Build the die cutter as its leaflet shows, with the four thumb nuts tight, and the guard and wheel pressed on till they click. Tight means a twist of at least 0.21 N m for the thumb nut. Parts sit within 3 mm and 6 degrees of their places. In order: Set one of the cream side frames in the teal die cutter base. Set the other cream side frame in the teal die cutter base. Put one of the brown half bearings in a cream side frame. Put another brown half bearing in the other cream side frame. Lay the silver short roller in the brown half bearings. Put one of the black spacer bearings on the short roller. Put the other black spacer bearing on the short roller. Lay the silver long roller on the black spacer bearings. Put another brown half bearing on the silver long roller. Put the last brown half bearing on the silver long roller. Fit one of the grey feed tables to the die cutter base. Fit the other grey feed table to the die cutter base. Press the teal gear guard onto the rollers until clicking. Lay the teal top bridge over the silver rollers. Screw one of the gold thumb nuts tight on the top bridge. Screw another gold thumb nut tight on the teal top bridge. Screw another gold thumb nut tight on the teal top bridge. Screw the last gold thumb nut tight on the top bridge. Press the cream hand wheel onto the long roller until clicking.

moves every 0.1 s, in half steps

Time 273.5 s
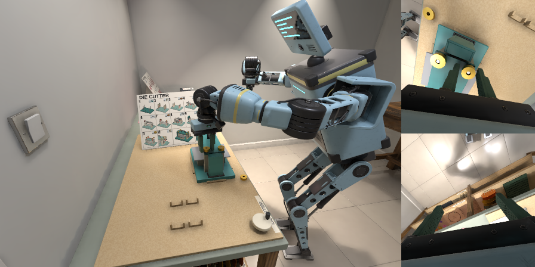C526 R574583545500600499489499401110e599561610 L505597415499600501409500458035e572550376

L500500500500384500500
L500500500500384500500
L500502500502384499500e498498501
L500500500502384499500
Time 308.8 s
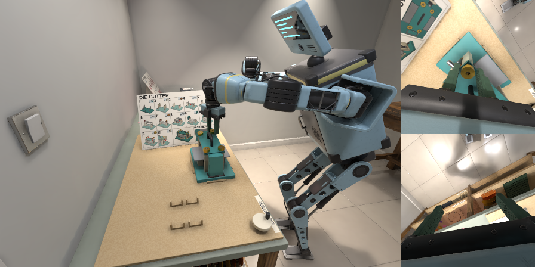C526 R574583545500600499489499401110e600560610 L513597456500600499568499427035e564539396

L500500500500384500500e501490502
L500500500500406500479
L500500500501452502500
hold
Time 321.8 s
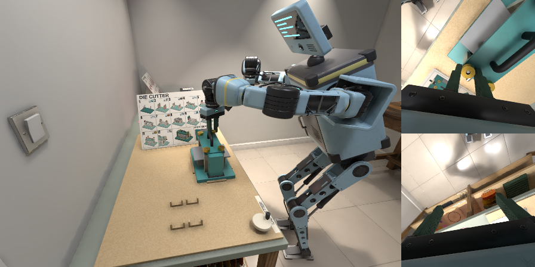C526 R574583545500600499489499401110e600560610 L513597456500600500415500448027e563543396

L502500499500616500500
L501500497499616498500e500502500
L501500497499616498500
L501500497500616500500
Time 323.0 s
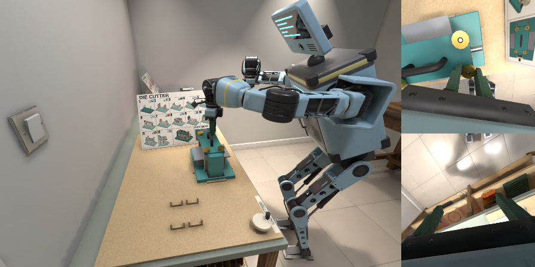C526 R574583545500600499489499401110e600560610 L513597456500600500529500596027e563546395

L500500500500504500500
hold
L500500500500494500515
L500500500500456500508
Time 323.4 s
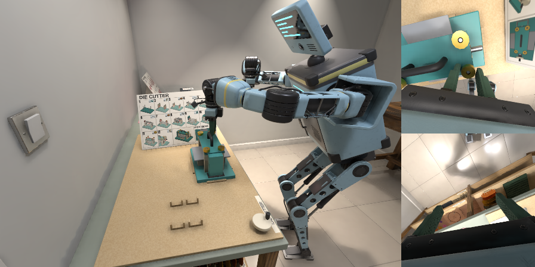C526 R575583545500600499489499401110e600560610 L513597456500600500523500597037e563546396

L500500500500410500500e502490499
L500500500498388501500
L500498500500384500500
L500502500500384500500
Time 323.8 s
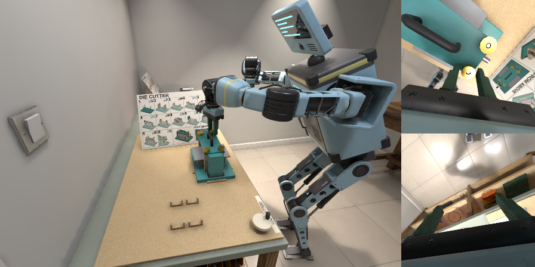C526 R575583545500600499489499401110e600560610 L513597455500600500443501582035e563545396

L500500500500384500500e502490499
L501500502500384500500
L500498500499382503500
L500500500498384501500e502494499
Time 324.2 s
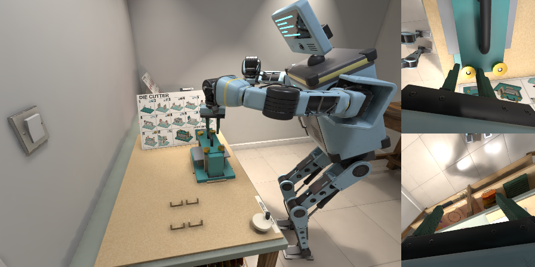C526 R575583545500600499489499401110e600560610 L513597456500600499402500518035e563544396

L500500500500384500500
L500500500500384500500
L500500500501384502500e503492497
L500500500501384502500
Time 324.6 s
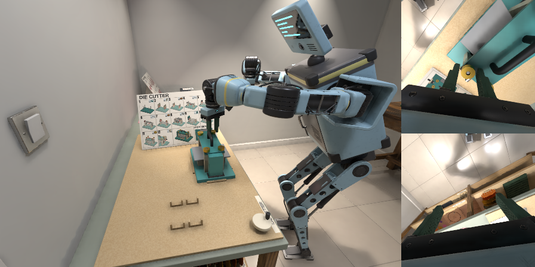C526 R574583545500600499489499401110e600560610 L513597456500600499432499427035e563543396

L500498500500384500500e501490502
L502502499500384500500
L500500500500382500500
L500500500500382500500e501492502
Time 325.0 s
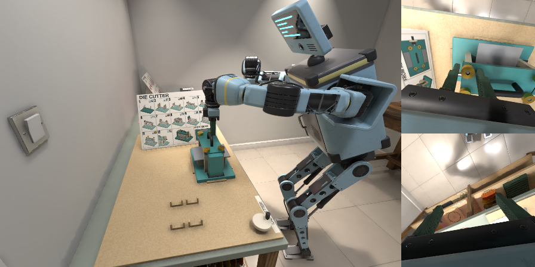C526 R575583545500600499489499401110e600560610 L513597455500600499504499400035e563542396

L500500500500384500500
L500498500501384502500e502488499
L500498500501384502500
L500500500500384500500
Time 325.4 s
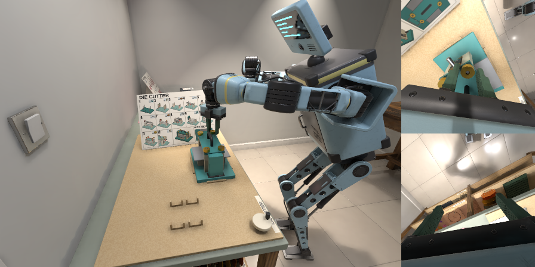C526 R575583545500600499489499401110e600560610 L513597455500600499580500440035e564539396

L500502500500384500500e501492502
L500500500500384500500
L500498500501388502479e501488502
L500500500500428500500
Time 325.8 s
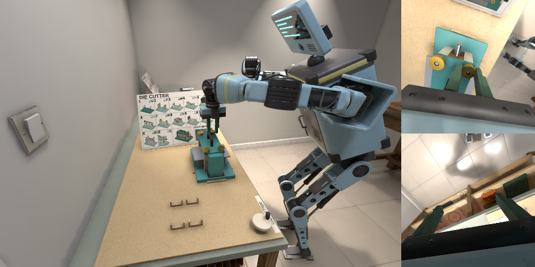C526 R574583545500600499489499401110e600560610 L513597455500600499595500530026e564538396

L502500499500474500500
hold
L501500502500506500500
L501500502500546500500
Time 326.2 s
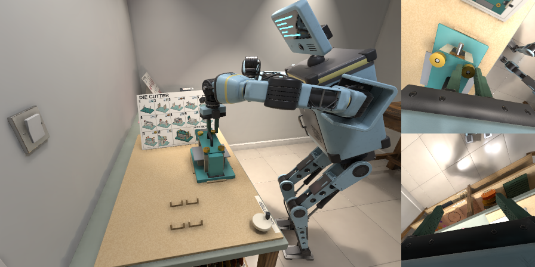C526 R574583545500600499489499401110e600560610 L513597455500600500596500529025e564537397

L500500500500592500500e498504501
L502500499500614500500
L502502499499618498500
L503500501499616498500e498510501
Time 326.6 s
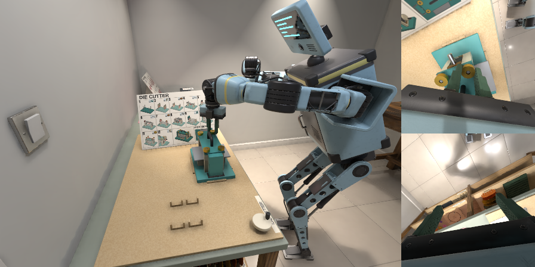C526 R574583545500600499489499401110e600560610 L513597455500600500585500447025e564539396

L503502501499616498500
L502502499499616498500e498508501
L502502499499616498500
L502502499499616498500e500504500
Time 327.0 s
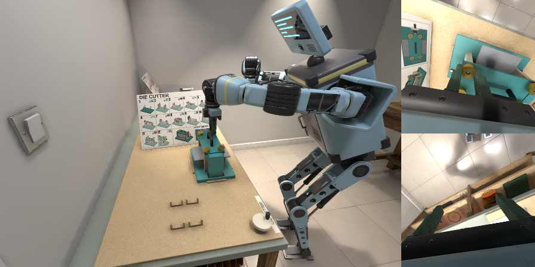C526 R574583545500600499489499401110e600560610 L513597456500600500512500401025e563541396

L502502499499616498500
L502502499499618498500
L502502499497618499500e500506500
L502502499497616499500
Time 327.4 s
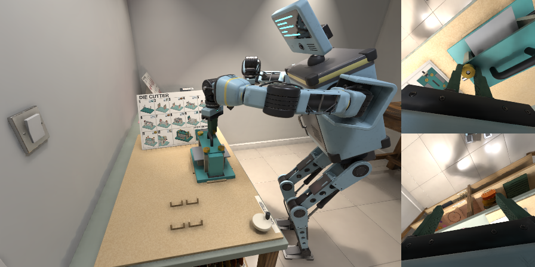C526 R574583545500600499489499401110e600560610 L513597456500600500430500428025e563542396

L502502499497616499500
L501502497499618498500e501504497
L501502497499618498500
L501502497499616498500
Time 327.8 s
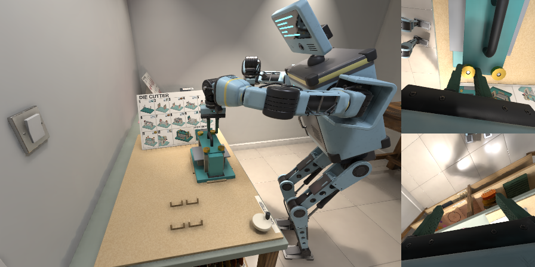C526 R575583545500600499489499401110e600560610 L513597456500600500400500510025e563544396

L501502497499616498500e501504497
L501502497499618498500
L501500497499616498500
L501500497499614498500e500502500
